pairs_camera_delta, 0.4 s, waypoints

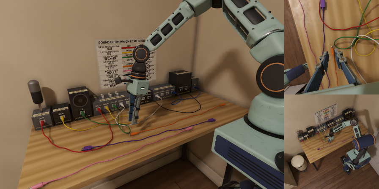R -42 106 686, -13 95 28, -50 -31 81, 23. Base. Camera 437, -2 -93 -36

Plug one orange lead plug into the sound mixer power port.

position x=+11 y=+63 z=+31 rotation rx=+0.1 ry=+4.2 rz=+1.6
